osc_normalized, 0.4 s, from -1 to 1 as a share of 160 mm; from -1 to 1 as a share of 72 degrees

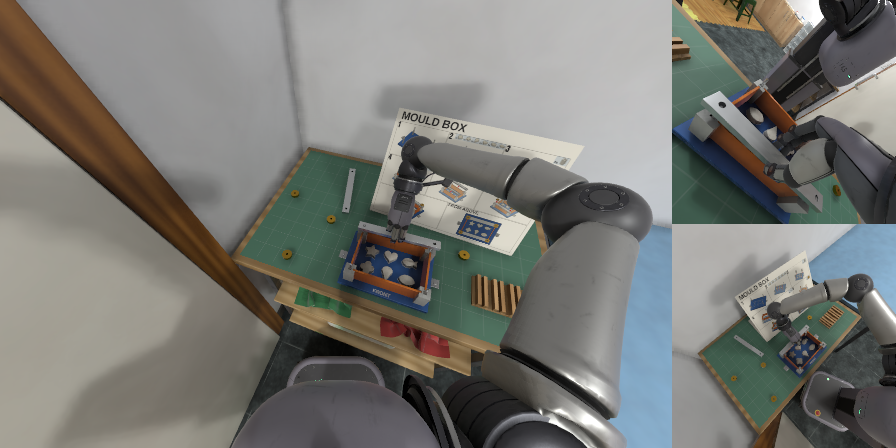R 436 -161 868, -4 -3 -100, -93 38 2, 18, tips 12 22 105, 20 52 106, 5 53 105, -9 36 47. Base. Head 0 54. Camera 124 -2 1351, 58 0 -81, 0 -100 0

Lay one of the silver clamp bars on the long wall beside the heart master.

[-0.001, 0.000, -0.045, 0.000, 0.000, 0.000, 0.92, 0.000, 0.000, 0.000, 0.000, 0.000, 0.000, 0.000, 0.000, 0.000, 0.000, 0.000, 0.000, 0.000, 0.000, 0.000, 0.000, 0.000]
